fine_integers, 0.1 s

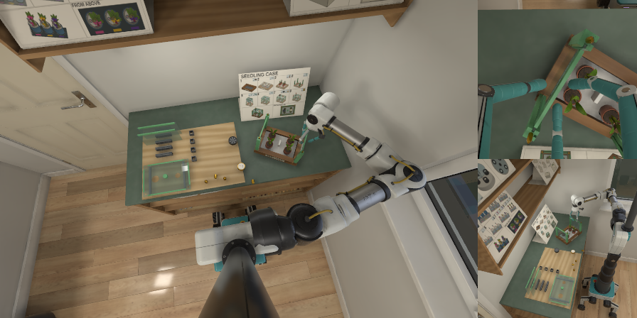R 442 -451 170, -4 0 -100, 50 86 -2, 37, tips 0 -25 200, 21 12 199, -22 12 200. Base. Camera 34 -21 1105, 36 -5 -93, -17 -99 -1
44155,-45072,16956,-8067,-29947,205,3676,0,-2476,19950,2135,1245,19918,-2157,1237,19958,0,0,0

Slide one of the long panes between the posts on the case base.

44167,-45075,17379,-8059,-29931,234,3740,0,-2447,19957,2204,1243,19912,-2174,1230,19971,0,-17,0
